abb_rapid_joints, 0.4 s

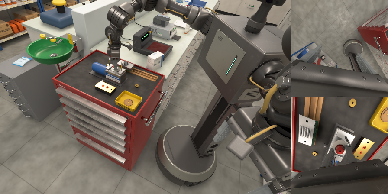R joints 107 23 -117 77 -74 19 146, 614 -247 998, 0 0 -100, 4 100 0, 34. L joints -13 141 19 99 -78 48 119, 421 478 1256, 0 0 -100, 0 -100 0, 110. Torso joints 753. Camera 664 564 1576, -22 -66 -72, -97 21 10
T_ROB_R: MoveAbsJ [106.8,22.6,-116.6,76.8,-73.9,19.4,145.8], vmax, fine, tool0;
T_ROB_R: g_MoveTo 34.4;
T_ROB_L: MoveAbsJ [-13.1,140.9,19.1,99.2,-78.4,48.1,119.5], vmax, fine, tool0;
T_ROB_L: g_MoveTo 110.0;
Set_torso [753.2];

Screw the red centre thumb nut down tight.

T_ROB_R: MoveAbsJ [109.0,21.7,-121.7,77.9,-69.6,22.0,123.4], vmax, fine, tool0;
T_ROB_L: MoveAbsJ [-13.1,140.8,19.1,99.3,-78.4,48.0,119.6], vmax, fine, tool0;
